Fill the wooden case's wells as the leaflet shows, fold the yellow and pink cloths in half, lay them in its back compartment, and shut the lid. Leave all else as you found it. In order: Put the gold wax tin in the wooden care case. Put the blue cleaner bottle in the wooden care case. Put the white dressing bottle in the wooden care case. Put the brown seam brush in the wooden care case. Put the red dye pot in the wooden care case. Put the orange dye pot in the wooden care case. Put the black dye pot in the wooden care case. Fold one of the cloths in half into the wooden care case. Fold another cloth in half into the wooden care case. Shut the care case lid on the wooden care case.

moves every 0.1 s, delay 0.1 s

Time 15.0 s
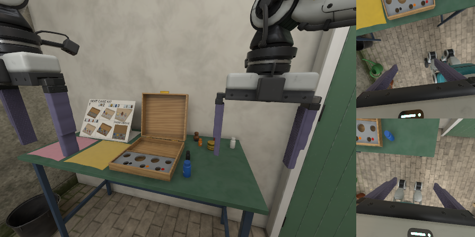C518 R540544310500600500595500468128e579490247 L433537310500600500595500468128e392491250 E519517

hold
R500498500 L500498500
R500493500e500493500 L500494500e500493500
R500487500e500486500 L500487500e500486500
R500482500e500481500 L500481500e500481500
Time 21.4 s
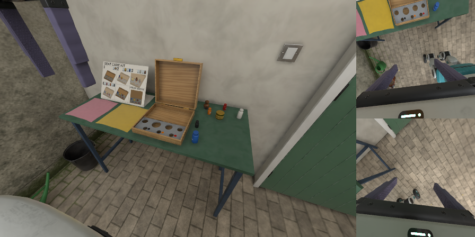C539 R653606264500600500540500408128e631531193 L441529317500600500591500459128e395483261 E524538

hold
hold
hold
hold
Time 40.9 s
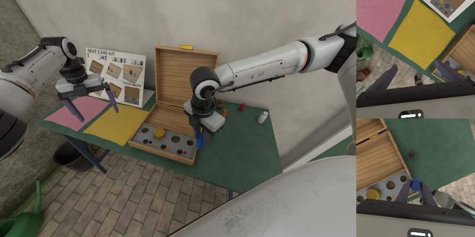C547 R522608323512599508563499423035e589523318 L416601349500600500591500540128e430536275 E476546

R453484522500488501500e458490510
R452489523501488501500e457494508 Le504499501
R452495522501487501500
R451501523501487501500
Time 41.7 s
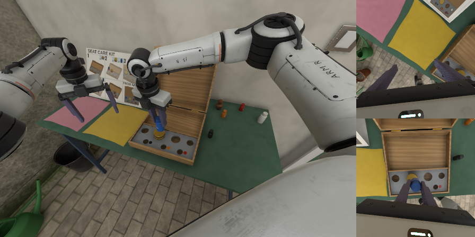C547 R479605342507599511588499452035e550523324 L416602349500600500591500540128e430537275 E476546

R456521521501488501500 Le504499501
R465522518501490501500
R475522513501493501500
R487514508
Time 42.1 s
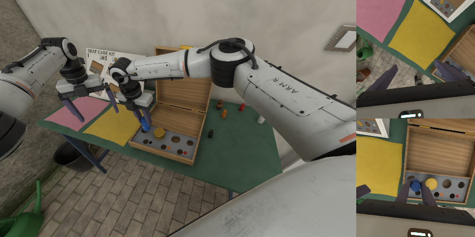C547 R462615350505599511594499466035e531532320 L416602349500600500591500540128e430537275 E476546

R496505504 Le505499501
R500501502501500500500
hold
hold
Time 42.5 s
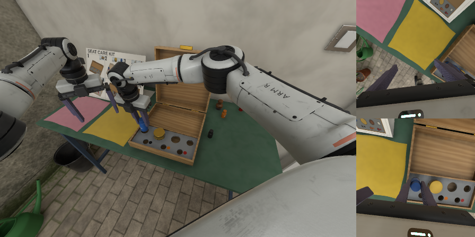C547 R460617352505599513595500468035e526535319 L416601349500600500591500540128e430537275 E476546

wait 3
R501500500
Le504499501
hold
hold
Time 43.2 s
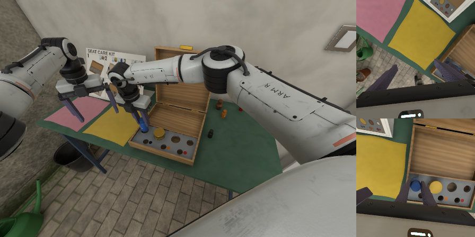C547 R460617352505599513595499468035e527535319 L416602349500600500591500540128e430536275 E476546

hold
R500506499
R500513499
R499516500
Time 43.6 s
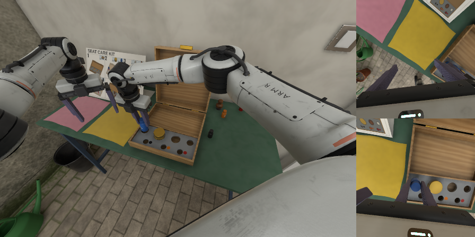C547 R460618352505599512595499468035e526536319 L416601349500600500591500540128e431536275 E476546

R499515500
R500509500
Le504499501
hold
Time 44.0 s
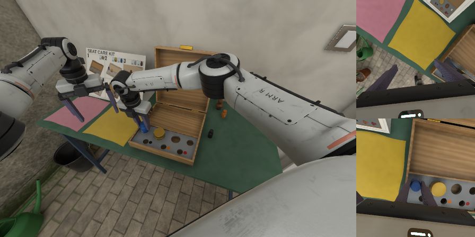C547 R460624352505599513595499468035e525539318 L416601349500600500592500540128e429537275 E476546

hold
R500500500500500500515
hold
hold
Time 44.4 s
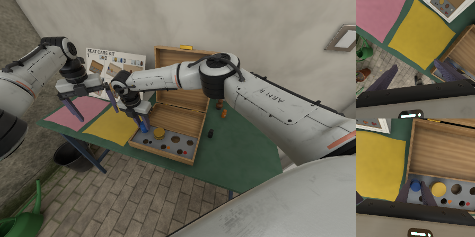C547 R460624352505599513595499468035e525539319 L416601349500600500591500540128e430536275 E476546

hold
R500497500
R501484500
R504470500
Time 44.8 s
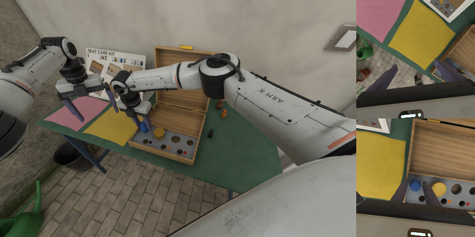C547 R460624352505599513595499468050e525539319 L416601349500600500591500540128e430536275 E476546

R519469503500501500500
R535476505499502501500 Le505498501
R547484506498503501500e547481512
R551491506498503500500e549486509
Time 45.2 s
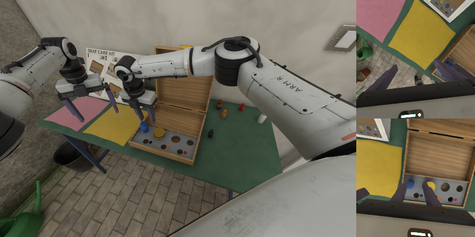C547 R468612353504599513594500467050e536531322 L416601349500600500591500540128e430537275 E476546

R552495507498503500500 Le504499501
R553496507498504500500
R553495507498504500500
R553495507499503500500
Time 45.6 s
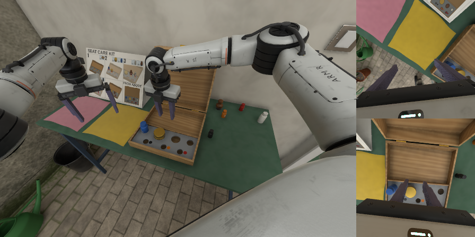C547 R491608356503599510592501462050e558526325 L416601349500600500591500540128e431536275 E476546

R552495507499503500500
R552495507498504500500
R552497506498504500500
R552497506498503500500e539499486
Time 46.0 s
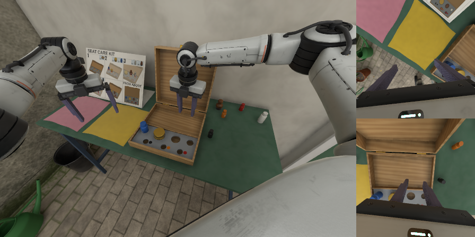C547 R514606359503600509590501457050e580526322 L416601349500600500591500540128e431536275 E476546

R552498507499503500500
R552499507499503500500
R553500507498503500500
R552500508498504500500
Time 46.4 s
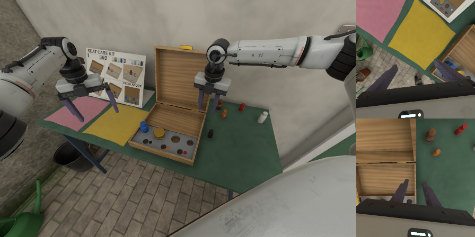C547 R538605362502600507588501453050e597527314 L416601349500600500591500540128e430536275 E476546

R552501507499504500500 Le503499501
R552503507499503500500
R552504507499503500500
R552504507499503500500
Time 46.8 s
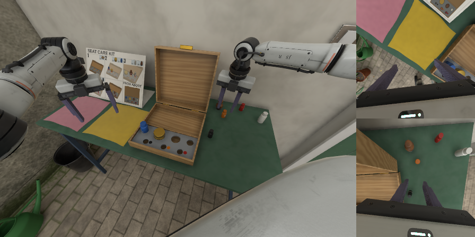C547 R561605365501600505586501448050e610530306 L416601349500600500591500540128e430536275 E476546

R552504507499503500500e514504485
R552505507499504500500e512502488 Le503499501
R551505507499504500500
R551505507499503500500
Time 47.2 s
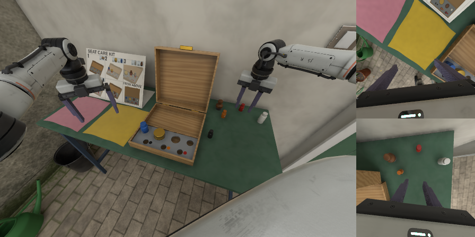C547 R584608368501600503583501444050e617533299 L416602349500600500591500540128e430537275 E476546

R552504507499503500500
R551504507499503500500
R546504507499503500500 Le504499501
R538503506500503499500
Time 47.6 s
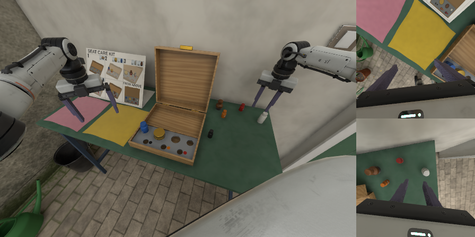C547 R607610371499600500580501440050e619535297 L416602349500600500591500540128e429537275 E476546

R522502503
hold
hold
R500500500500500500500
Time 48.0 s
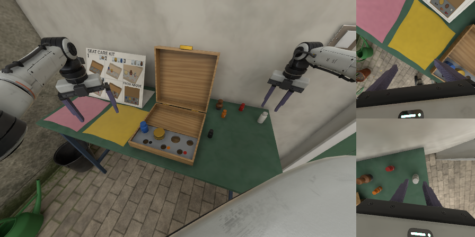C547 R618611372500600500578500438050e618535297 L416601349500600500591500540128e430536275 E476546

hold
hold
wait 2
R499500500
hold
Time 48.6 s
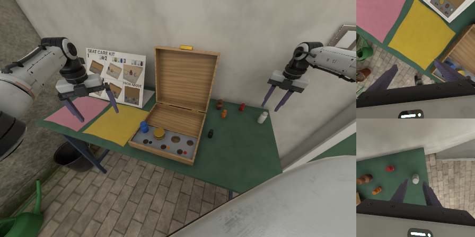C547 R618611372500600500578500438050e618535297 L416601349500600500591500540128e430537275 E476546

hold
hold
R499512499
R499523498 Le505498501
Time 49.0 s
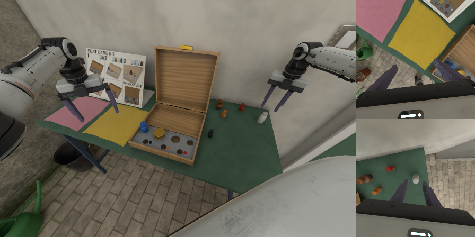C547 R617611372500600500578500438050e618535297 L416601349500600500591500540128e429537275 E476546

R500526498
R500524500
R500523500500501500500 Le504499501
R500521500
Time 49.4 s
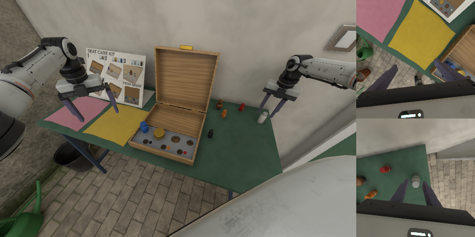C547 R617622372500600500578500438050e618537298 L416601349500600500591500540128e430537275 E476546

R500513500
R500504500
hold
hold
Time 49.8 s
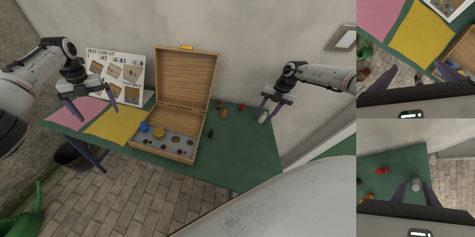C547 R617627372500600500578500437050e617539299 L416601349500600500591500540128e431536275 E476546

R500500500500500500472
hold
hold
hold
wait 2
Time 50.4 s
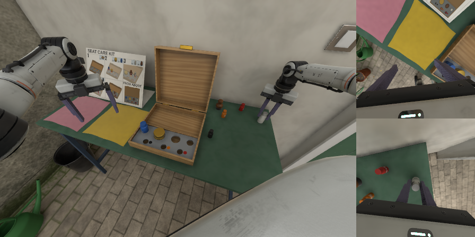C547 R617627371500600500578500437029e617539299 L416601349500600500591500540128e431536275 E476546

R499498500
R494487498500499500500e503493496
R486476494500498500504
R472476489500497500500
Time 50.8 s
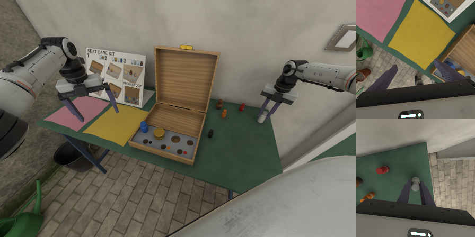C547 R616625371500600500578500438028e617537298 L416601349500600500591500540128e431536275 E476546

R459483484499496500500
R453487482499496500500
R453489481499496500500 Le503499501
R453489482500495501500
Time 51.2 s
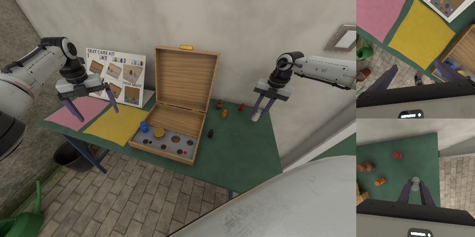C547 R600616365501600500582499442028e621536294 L416601349500600500591500540128e430537275 E476546

R453489481500495501500
R452490481499495501500
R451492481499495501500e492494510
R452494481499495501500e489491513 Le503500501
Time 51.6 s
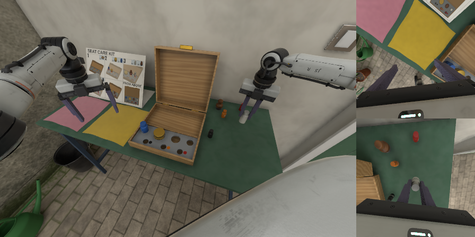C547 R579611357501600501586500448028e620535295 L416601349500600500591500540128e430536275 E476546

R452495482499495501500
R452496482500496500500
R452498481500496500500
R452499481500495501500
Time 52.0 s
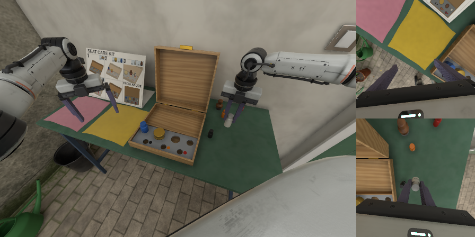C547 R557609349501600500589499455028e615532301 L416601349500600500591500540128e430536275 E476546

R452500481499495501500e475491521 Le504499501
R452502481499495501500
R451502481500495501500
R451504481500495500500
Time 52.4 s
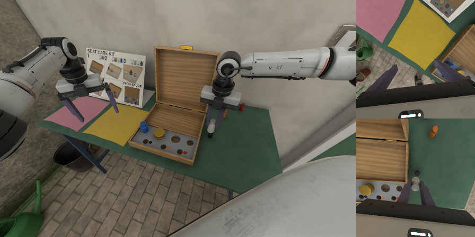C547 R536609340500600500592499461028e603529311 L416601349500600500591500540128e430536275 E476546

R455506483500496500500
R468516488500497501500e474501513
R483523494 Le504498501
R494517497
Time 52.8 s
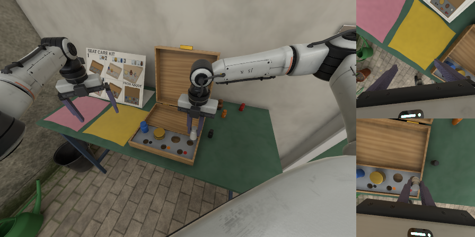C547 R517613333501600500594499467028e589528319 L417601349500600500591500540128e430537275 E476546

hold
R500500500
hold
hold
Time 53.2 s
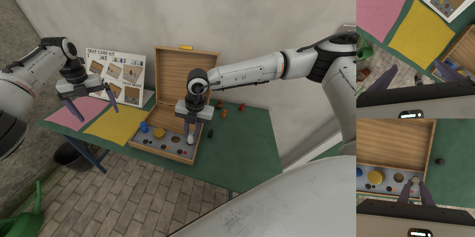C547 R515618332500600500595500467028e587530320 L416601349500600500591500540128e430536275 E476546

R499507500
R499514499
R500516499
R500515500 Le505498501
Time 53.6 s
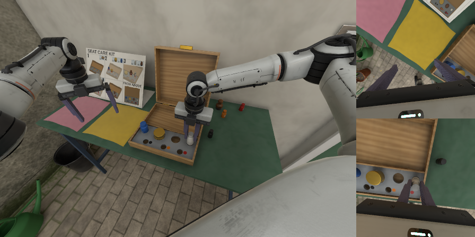C547 R515621332500600500595500467028e586531320 L416601349500600500591500540128e430537275 E476546

R500509500
hold
hold
R500500500500500500516
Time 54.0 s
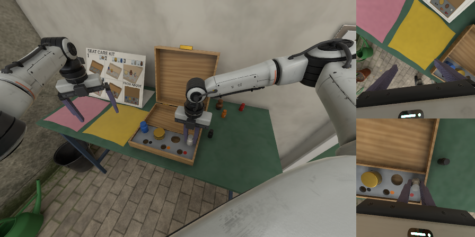C547 R515625332500600500595500467028e585533321 L416601349500600500591500540128e430537275 E476546

hold
hold
hold
R500497500
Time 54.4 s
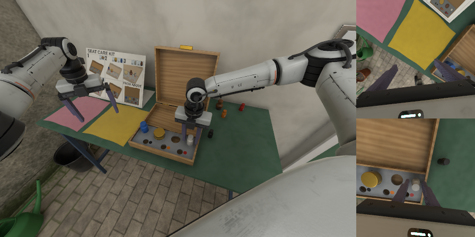C547 R515625332500600500595500467044e585533321 L416601349500600500591500540128e430537275 E476546

R500484501 Le505498501
R503471503501499500500
R513471515504496500500
R525478529507492499500 Le504499501
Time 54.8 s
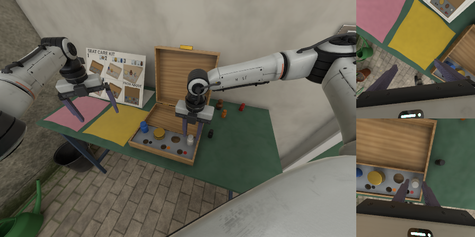C547 R516616333500600502595501469044e587530320 L416601349500600500591500540128e430537275 E476546

R532488538509490499500
R535496542510490499500
R535499543511489499500e525501485
R535499542512489499500e525501484
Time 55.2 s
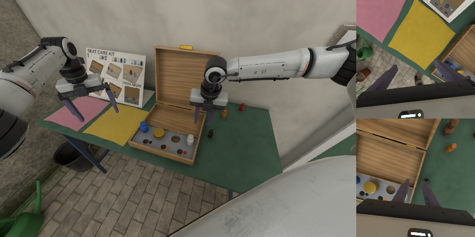C547 R531612351499599516599503484044e598529314 L416601349500600500591500540128e431536275 E476546

R535499542512489500500
R535499543512489500500
R534499543511490499500
R534498542511490499500 Le503499501
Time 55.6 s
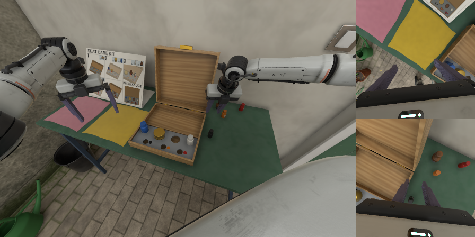C547 R546611369496595532600504502044e609531307 L416601349500600500591500540128e430537275 E476546

R534498542512489499500
R534498541512489499500
R530497537510491500500
R525498531509492500500
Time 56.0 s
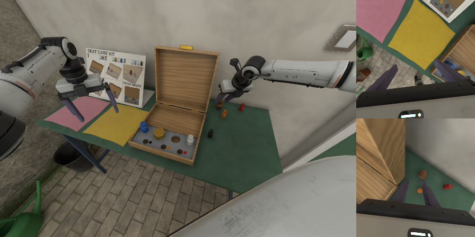C547 R561610388490588546598501518044e615534301 L416601349500600500591500540128e430536275 E476546

R515499518 Le504498501
R505499506502499500500
hold
hold
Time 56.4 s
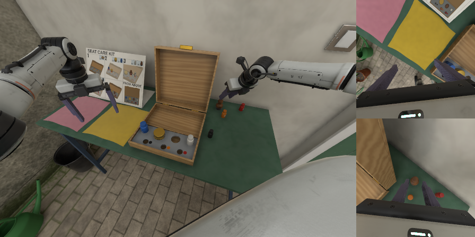C547 R567610394487585551597500524044e617535299 L416601349500600500591500540128e430537275 E476546

hold
hold
R498510504500500500505
R496519509e490500510
R496522512e487500513 Le504499501
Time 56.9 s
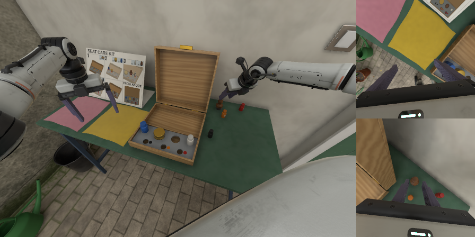C547 R566612395488585551597500524044e616536300 L416601349500600500591500540128e430537275 E476546

R497520512e487501513
R497519512
R497517510
R498511506
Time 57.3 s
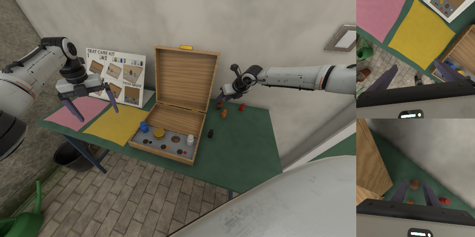C547 R565621400487585551597500524049e610536306 L416601349500600500591500540128e430536275 E476546

Le504499501
hold
hold
R500500500500501500472
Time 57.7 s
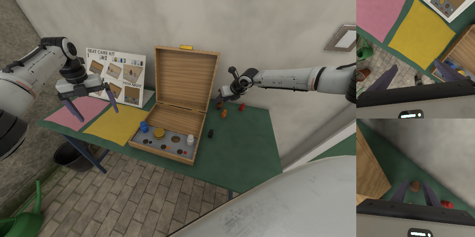C547 R564624402487585551597500524049e608537308 L416601349500600500591500540128e431536275 E476546

hold
hold
hold
hold
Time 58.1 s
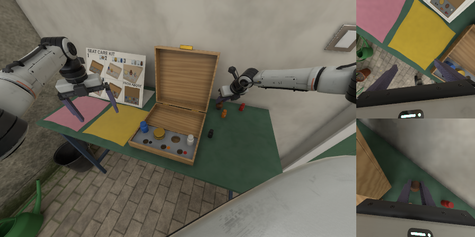C547 R564624402488585551597500523027e608537308 L416601349500600500591500540128e431536275 E476546

hold
R500497500
R500483500
R499468498
R493460489500501500500
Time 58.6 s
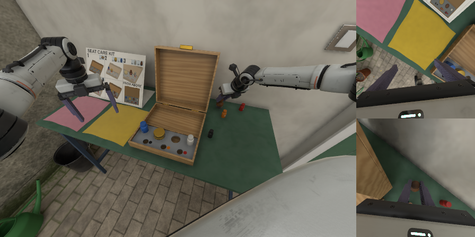C547 R564619402488585551597500523026e609536307 L416601349500600500591500540128e431536275 E476546

R486461478500502500500
R480472467500503500500
R475485459500504500500
R473493455499504500500
